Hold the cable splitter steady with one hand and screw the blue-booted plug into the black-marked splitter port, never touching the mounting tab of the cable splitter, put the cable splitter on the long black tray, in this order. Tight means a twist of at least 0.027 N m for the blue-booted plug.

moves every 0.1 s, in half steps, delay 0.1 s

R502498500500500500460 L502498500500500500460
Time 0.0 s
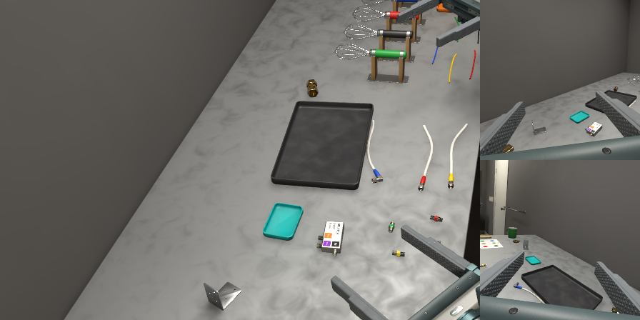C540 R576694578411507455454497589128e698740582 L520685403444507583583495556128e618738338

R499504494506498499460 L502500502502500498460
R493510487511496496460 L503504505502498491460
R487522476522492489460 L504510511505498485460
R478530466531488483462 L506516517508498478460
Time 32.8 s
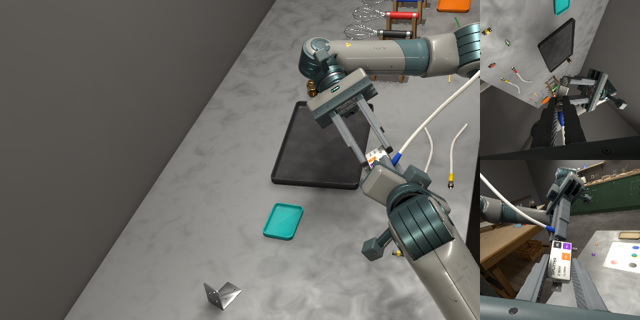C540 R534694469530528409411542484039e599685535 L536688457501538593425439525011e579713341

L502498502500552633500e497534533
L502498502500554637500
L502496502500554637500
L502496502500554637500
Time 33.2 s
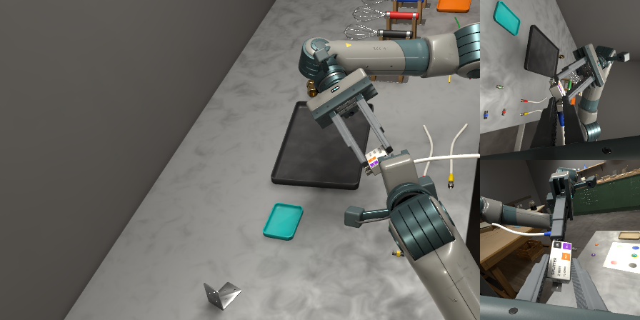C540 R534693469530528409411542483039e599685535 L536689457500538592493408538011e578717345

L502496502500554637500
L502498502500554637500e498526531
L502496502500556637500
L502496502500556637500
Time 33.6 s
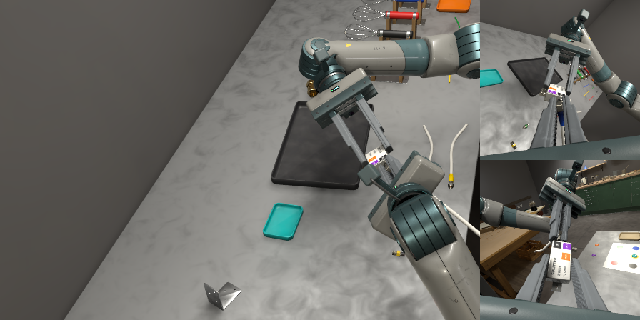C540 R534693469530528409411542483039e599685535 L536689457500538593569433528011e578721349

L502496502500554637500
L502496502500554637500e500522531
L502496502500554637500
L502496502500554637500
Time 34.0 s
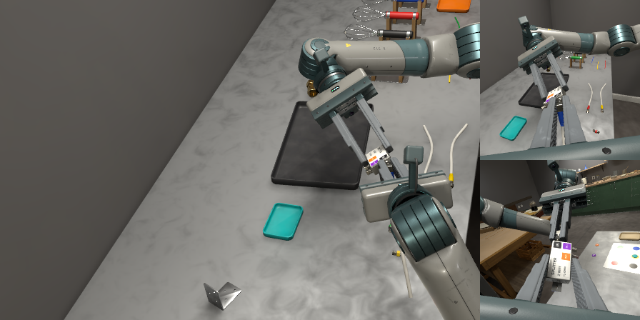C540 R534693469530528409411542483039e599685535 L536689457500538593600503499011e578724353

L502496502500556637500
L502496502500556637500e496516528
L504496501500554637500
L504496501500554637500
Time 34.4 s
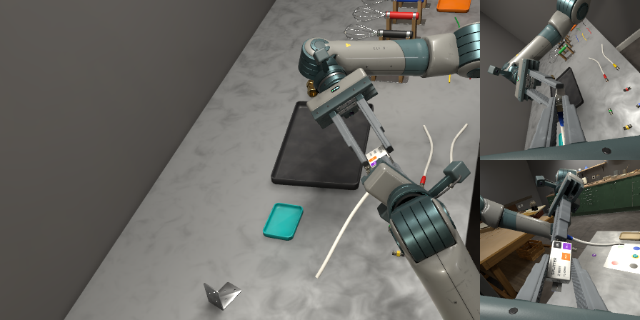C540 R534693469531528409411542483039e599685535 L536689457500537593565571472011e578727357

L504496501499546613500
L504496501501530571500
L502496502501514533510
L502498502500504510508
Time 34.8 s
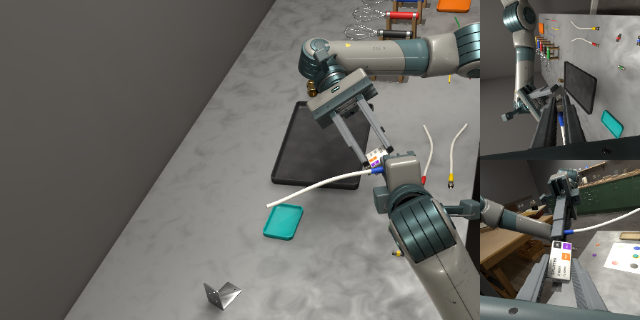C540 R534693469531528409411542483039e599685535 L536688457500537593500593463011e578729360

hold
L504498501
L504498501499490478500
L504498501501474436500e500500498
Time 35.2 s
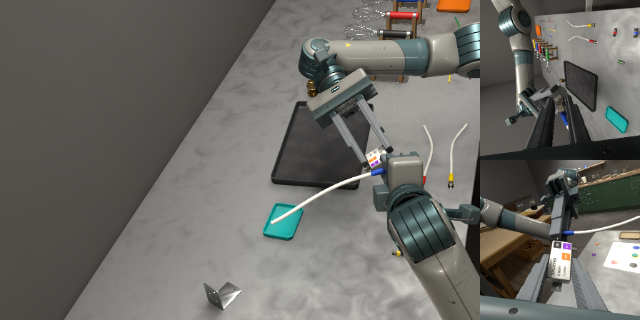C540 R534694469530528409411542483039e599685535 L536688457500537593495593463019e578729360

L504498501501458398500
L502498502500450375500
L502496502500446367500
L502498502500446365500e501488484
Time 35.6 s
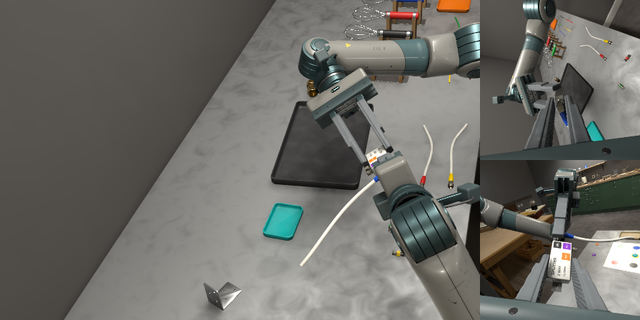C540 R534693469530528409411542483039e599685535 L536689457500537593543584467019e578728359

L504496501502444365500
L504498501502446365500
L504498501500446365500
L502498500500446365500e498484482
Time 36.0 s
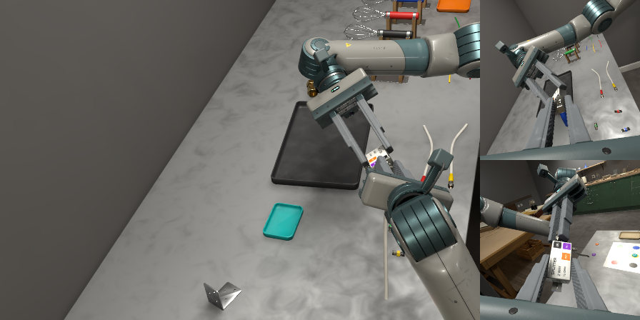C540 R534694469530528409411542483039e599685535 L536688458499537593596527490019e578726355

L502498500500444363500
L502498500500444365500
L504498501500444365500
L504498501500446365500
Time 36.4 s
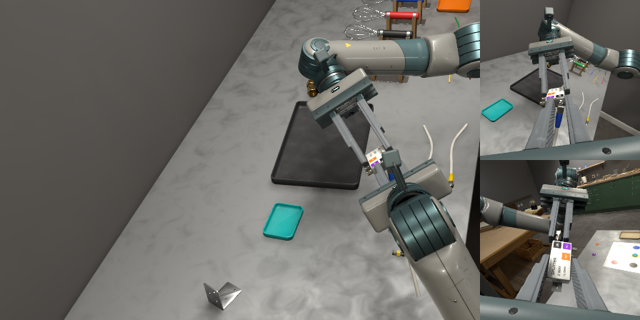C540 R534694469531528409411542483039e599685535 L536688457500538593586452520019e578722351

L504496501502444365500e500482480
L504498501502444363500
L504498501500444363500
L504498501500446363500
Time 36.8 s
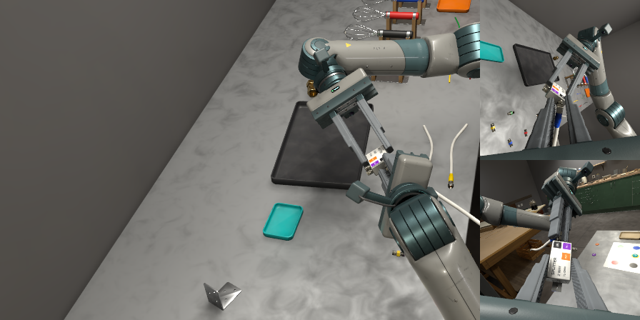C540 R534694469531528409411542483039e599685535 L536689457500538593519409537019e578719347

L504496499500446365500e499474478
L504496499500446365500
L502496500501454387500
L502496502499470429500
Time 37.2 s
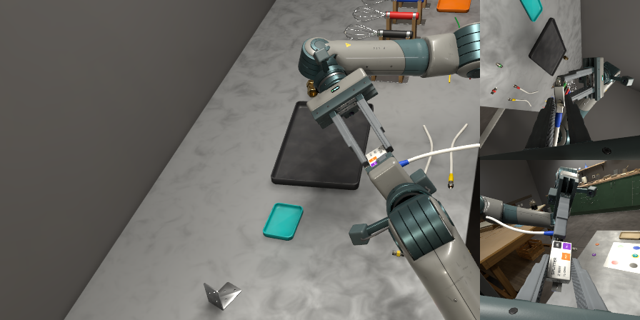C540 R534693468531528409411542483039e599685535 L536689457501538593440426531019e578714343

hold
L502498502500496490500
hold
hold
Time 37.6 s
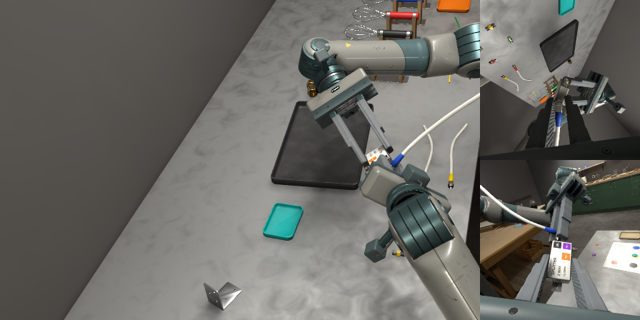C540 R534694469530528409411542483039e599685535 L536688457500538593417449521019e578712340

L504498501500500502481
hold
hold
hold
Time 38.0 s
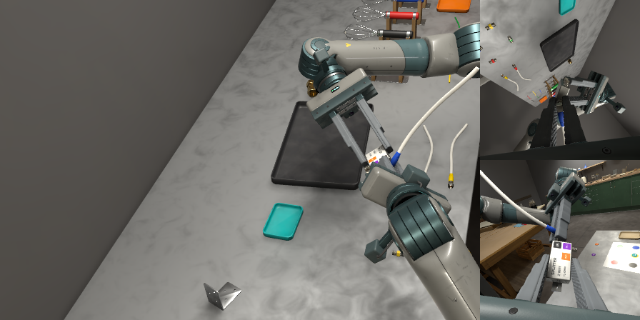C540 R534694469530528409411542483039e599685535 L536689457501537593417449521011e579712340

L502498500499510523500
L502498500499526564500
L502496500499542602500e496528528
L502496502500550625500
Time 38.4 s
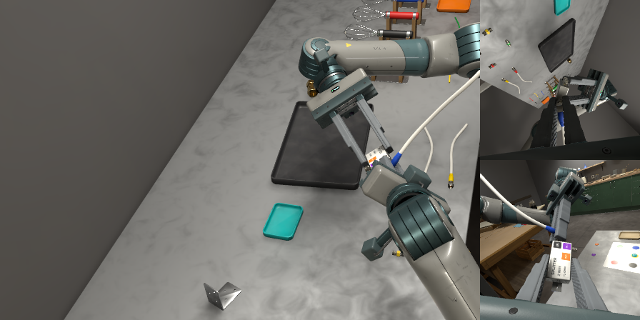C540 R534693468530528409411542483039e599685535 L536689457501538593425439525011e579713341

L502498502500552633500
L502498502500554635500
L502498502500554637500
L502496500500554637500e499528533
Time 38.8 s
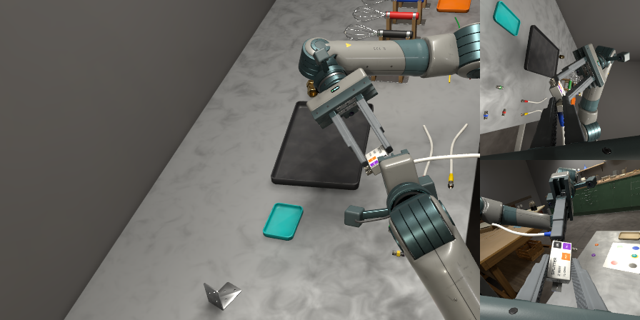C540 R534693469530528409411542483039e599685535 L536689457500538592493408538011e578717346

L502496502500554637500
L502496502500554637500
L502496502500556637500
L502496500500556637500
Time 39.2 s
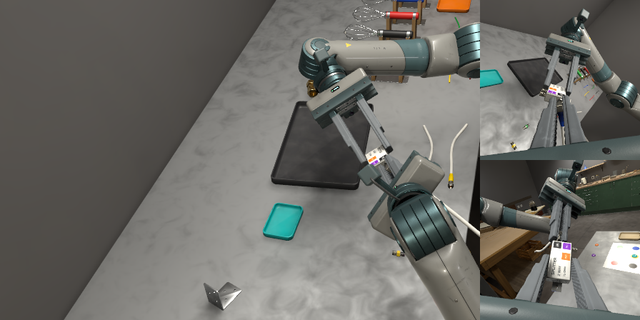C540 R534693469530528409411542483039e599685535 L536689457500538593569433528011e578722350

L502496500500554637500e498522529
L502496502500554635500
L502496502500554635500
L502496502500554637500
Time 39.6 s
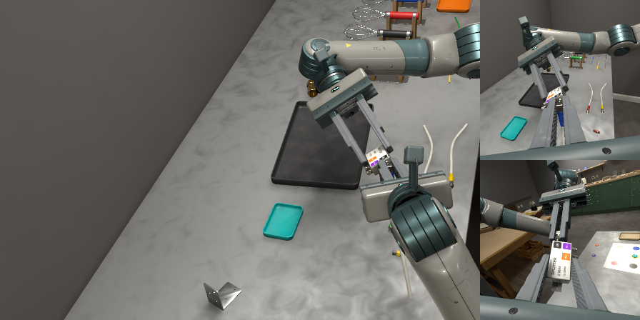C540 R534693468530528409411542483039e599685535 L536689457500538593600503499011e578725354

L502496502500556637500e498518527
L504496501500556637500
L504496501500554637500
L504496501500554637500
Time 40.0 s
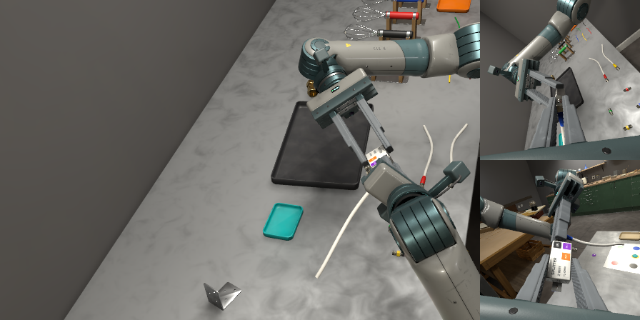C540 R534693469530528409411542483039e599685535 L536689457500537593565571472011e578727358

L504496501499546613500
L502496500499530572500
hold
hold
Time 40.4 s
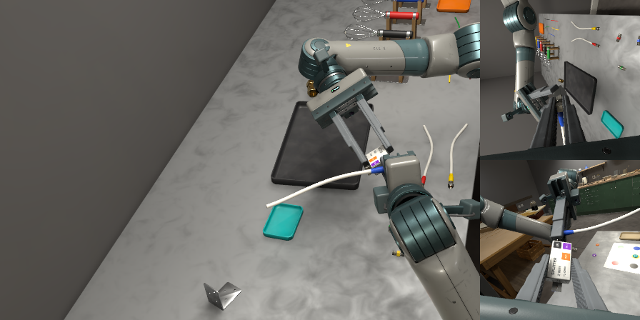C540 R534693468531528409411542483039e599685535 L536688457500537593500593463011e578729360

hold
hold
L504496501500500500510
L504496501500500500508e500506510
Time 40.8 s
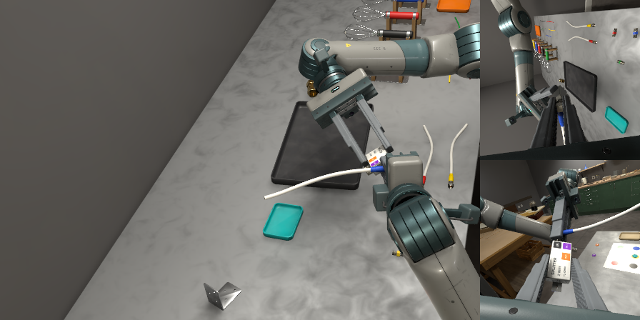C540 R534693468530528409411542483039e599685535 L536689457500537593495593463011e577729360

L504498501e500506510
Le500506508
L502498502501496494500
L502498502501482459500
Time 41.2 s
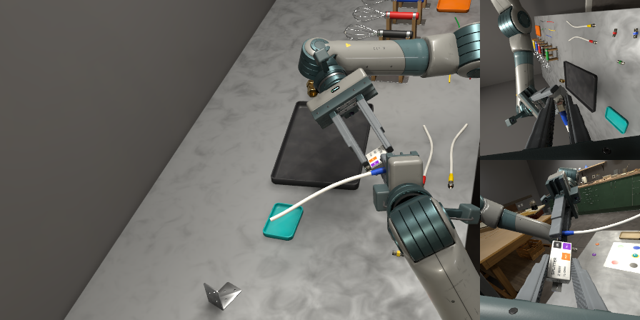C540 R534694469531528409411542483039e599685535 L536688457500537593495593463019e577729361

L502498502501466416500
L504498501500454384500
L504498501501448369500
L504498501500446365500e501490484
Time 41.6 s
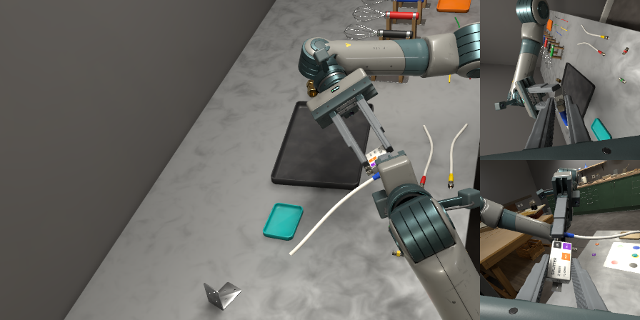C540 R534693469530528409411542483039e599685535 L536689457500537593534587465019e578728359

L504498501500444365500
L502496502500444365500
L502496502500444365500
L504498501502446365500e501486484
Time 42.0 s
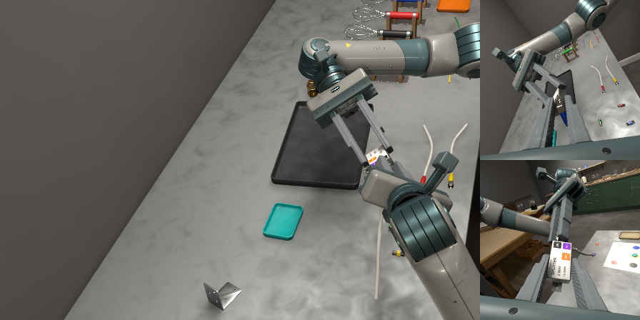C540 R534694469530528409411542483039e599685535 L536689458499538593592536486019e578726356

L504498499502446365500
L504498499500446365500
L502498500500444365500e498482480
L502498502500444363500
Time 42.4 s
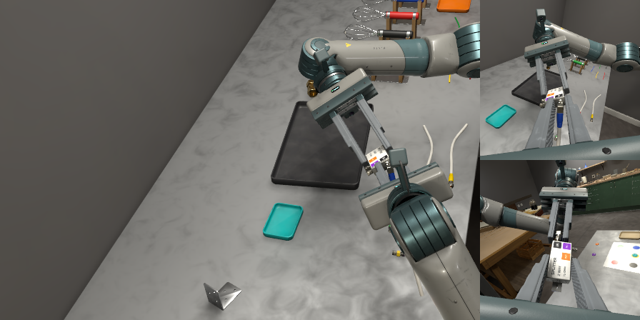C540 R534694469530528409411542483039e599685535 L536689457500537593591461516019e578723352

L504498501500444363500
L504496501500446365500
L504498501500446365500e500478480
L504498501500444365500
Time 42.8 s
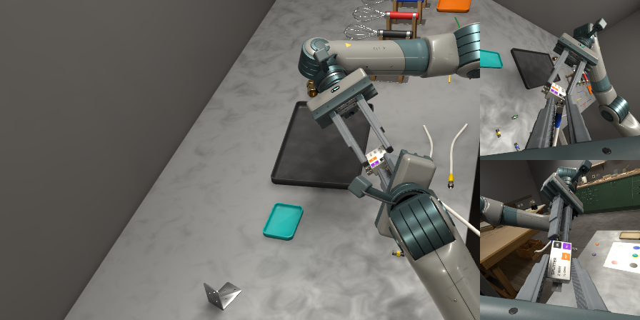C540 R534693469531528409411542483039e599685535 L536689458500538592529412536019e578719348

L504498501500444365500
L504498501500444365500
L504496499501448371500e501476477
L502496500500462406500
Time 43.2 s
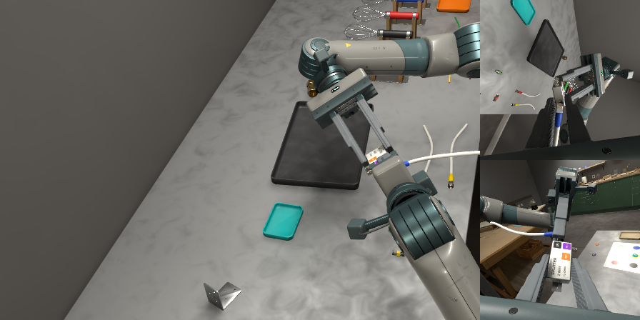C540 R534693469531528409411542483039e599685535 L536689458500538593449420533019e578715343

hold
hold
hold
hold
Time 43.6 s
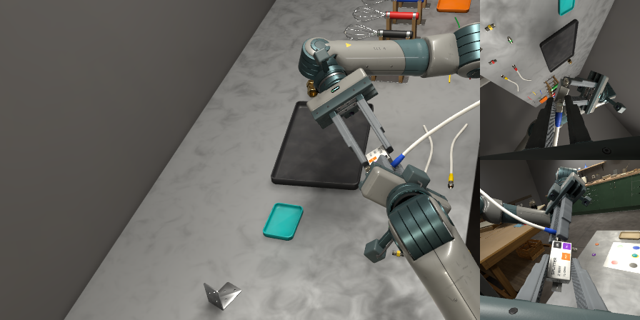C540 R534693469530528409411542483039e599685535 L536689457501538593417448521019e579713341

L504498501500500500481
hold
hold
hold
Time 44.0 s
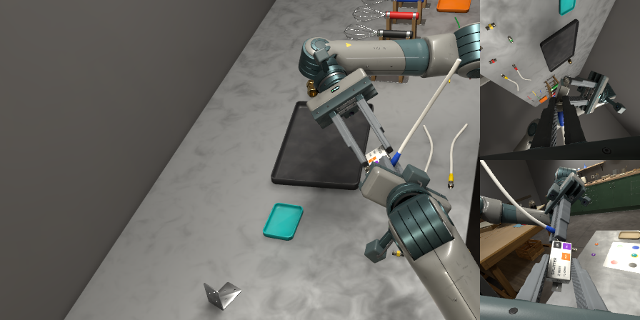C540 R534694469530528409411542484039e599685535 L536689458501538593417449521011e579713341

L502498502500502508500
L502498500499518543500
L502496500499534584500
L502496502500546616500
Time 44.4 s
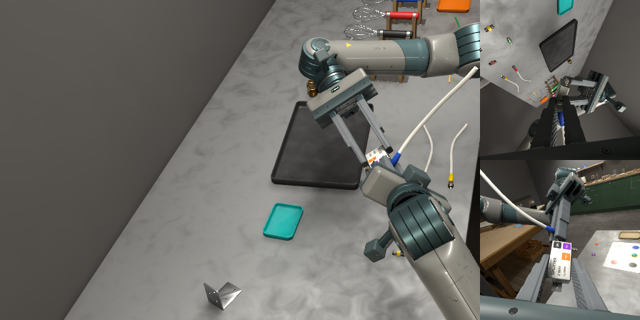C540 R534694469530528409411542484039e599685535 L536689458501538593421444523011e579713341

L502498502501552631500e497532533
L502498502500554635500
L502498500500554637500
L502498502500554637500e497528533
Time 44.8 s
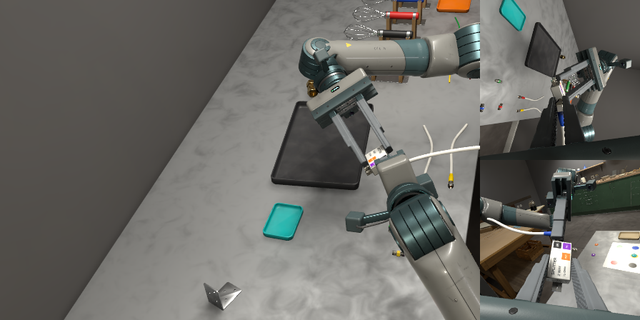C540 R534693469530528409411542484039e599685535 L536689457500538593483409537011e578717345

L502496502500554637500
L502496502500554637500
L502496502500554637500
L502496502500554635500e496520531
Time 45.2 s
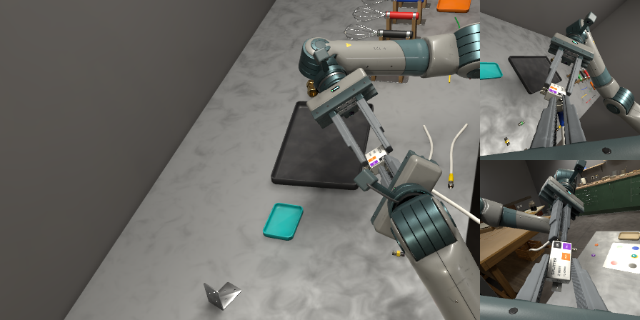C540 R534693469530528409411542483039e599685535 L536689458500538593561427530011e578722350

R508500500502498502500 L502496502498554635500
L502496502498556637500
L502496502500556637500
L502496502500556637500e496518529
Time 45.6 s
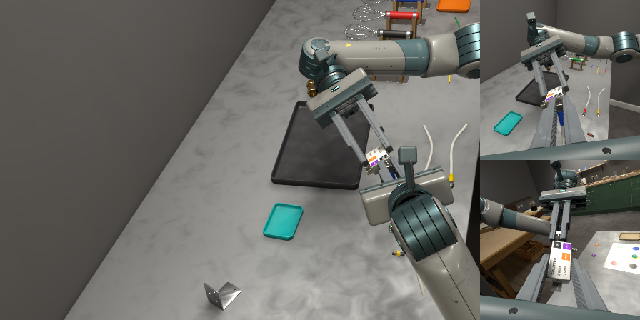C540 R534693469530528409411541483039e599685535 L536689458499538593600493504011e578725354

L502494502500554637500
L502494502500554637500
L504494501500554637500
L504496501500556637500e497514525
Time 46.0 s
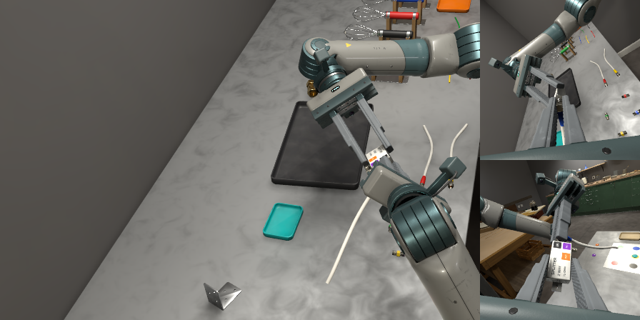C540 R534693469530528409411541483039e599685535 L536689458499537593572564475011e578727358

L504496501501552629500
L502496502499538592500
L502496502501522551510
L502496502500508520508
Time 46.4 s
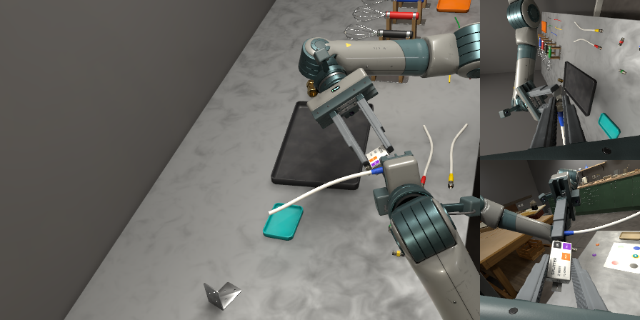C540 R534693469531528409411541483039e599685535 L536689458500537593504593463011e578729361

hold
hold
L504498501500498492500
L504498501499484457500
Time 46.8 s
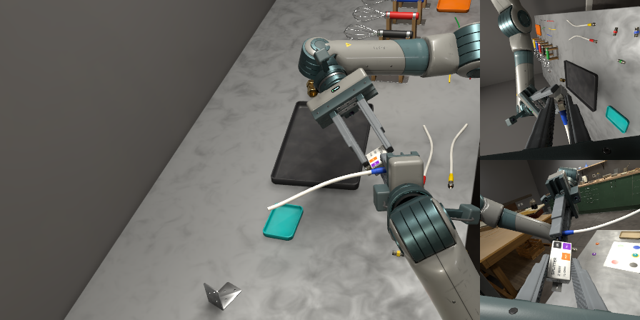C540 R534694469531529409411541483039e599685535 L536688458500537593494593463019e578729361

R504496499 L504498501500466414500e499494494
L504498501500452384500
L504498501501446369500
L502498502500446367500
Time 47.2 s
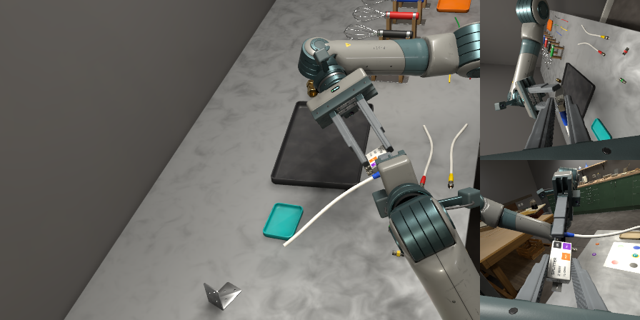C540 R534693469531529409411541483039e598684535 L536688458500537593534587465019e578729360

L502498502500446365500e499488484
L502498500500446365500
L504498499502446365500
L504498501502444365500
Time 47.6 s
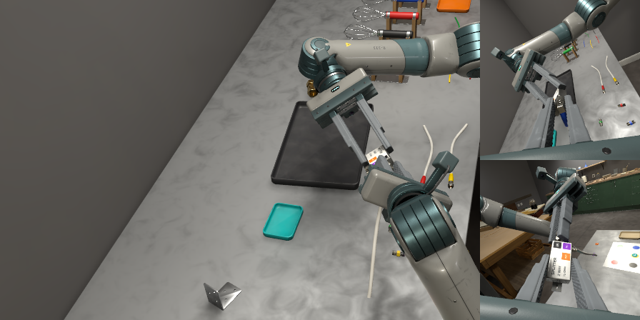C540 R534693468530529409411541483039e598684535 L536689458500538593592536486019e578726356

L504498501500444363500e500486482
L504498501500444363500
L502496502500446365500
L502498502500446365500
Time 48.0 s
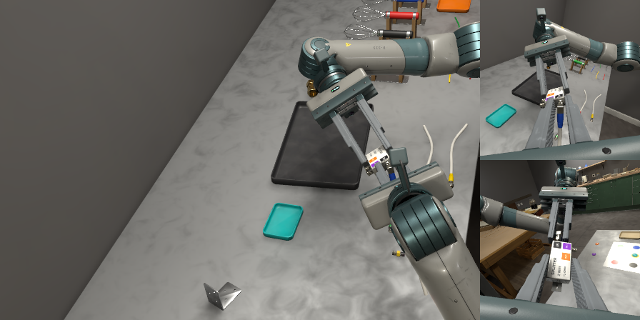C540 R534693468531529409411541483039e598684535 L536689458500538593590461516019e578724353

L504498499500446365500
L504498499500444365500e500482480
L504498499500444365500
L504496501500444365500
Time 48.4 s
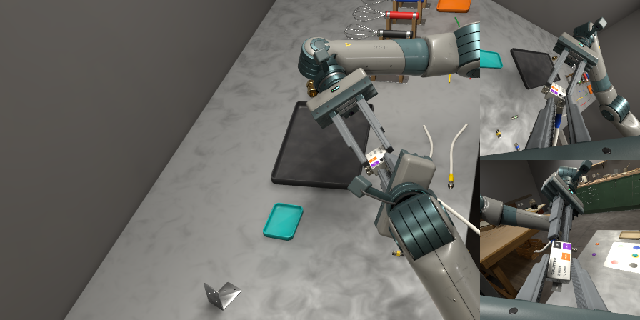C540 R534693468531529409411541483039e598684535 L536689458500538592530412536019e578720348

L502496502500444363500
L504496501502444363500
L504498501501448371500e501476477
L504498501501462408500
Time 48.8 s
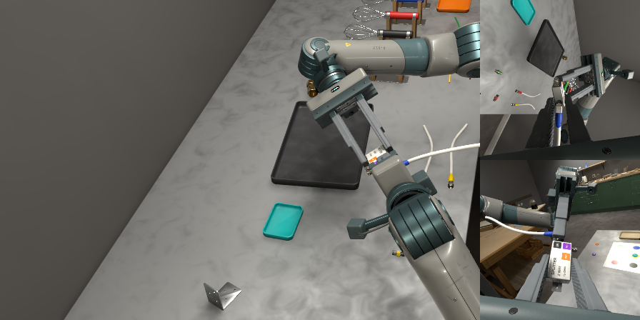C540 R534693468531529409411541483039e598684535 L536689458500538593449421533019e578716344

L502496502499480449500
hold
hold
hold
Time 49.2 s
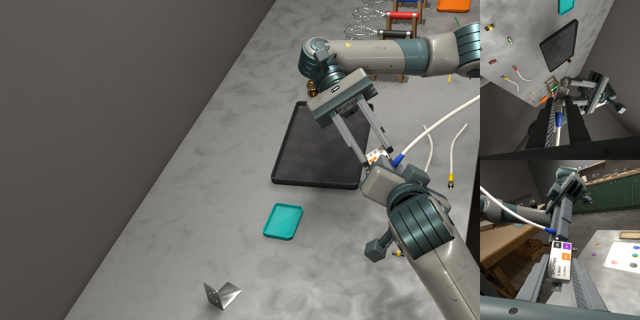C540 R534693468531529409411541483039e598684535 L536689458501538593417449522019e578713342

L504498499
hold
L504498499500500500481
hold
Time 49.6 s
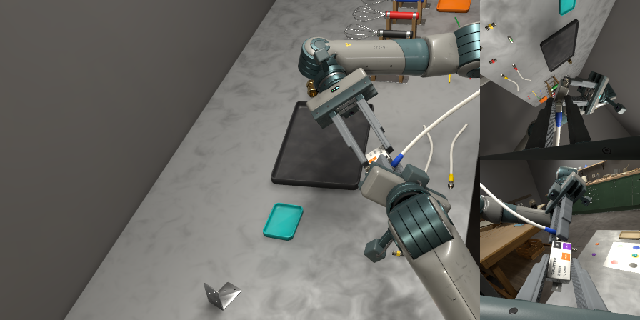C540 R534693468531529409411541483039e598684535 L536689458501538593417449522019e578713342

hold
hold
L502498502501508524500
L502498502500526566500
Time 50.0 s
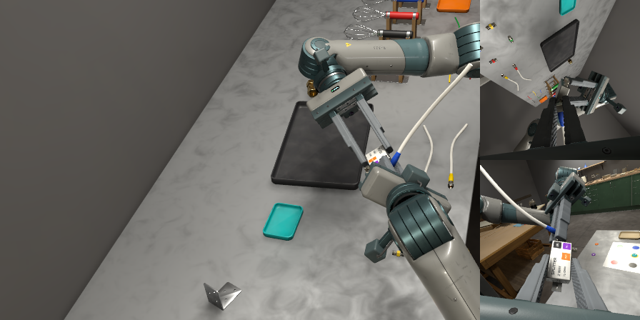C540 R534693468530529409411541483039e599685535 L536689458501538593417449522011e578713342

L502498502500542604500
L502496502500550625500e495530534
L502498502500554633500
L502496502500554635500
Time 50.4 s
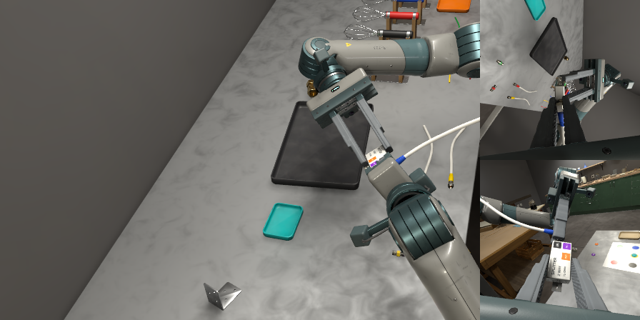C540 R534693468530529409411541483039e599685535 L536689458501538593454418534011e578716344

L502498502500554637500
L502496502500554637500e498528531
L502496500500556637500
L502496502500556635500
